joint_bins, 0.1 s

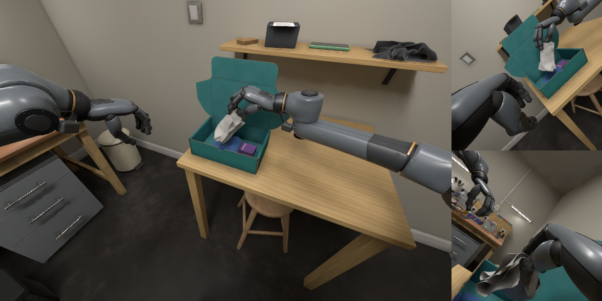R joints 64 65 -67 94 -4 24 86, 636 -25 969, 30 65 -70, 28 64 72, 0, tips 16 39 125, 24 54 125, 6 54 127, -13 48 121. L joints 133 114 -125 136 96 -39 12, 512 243 967, 18 -12 -98, -81 55 -21, 29, tips 17 -24 123, 26 -70 125, 6 -69 125, -15 -69 121. Torso joints 488. Base. Head 0 42. Camera 134 0 1250, 74 0 -67, 0 -100 0

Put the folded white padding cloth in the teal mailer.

129 122 127 124 128 127 126 0 128 128 128 128 128 128 128 128 128 128 128 128 128 128 128 128 128 128 128 77 128 128 128 128 128 128 128 128 128 128 128 128 128 128 128 128 128 128
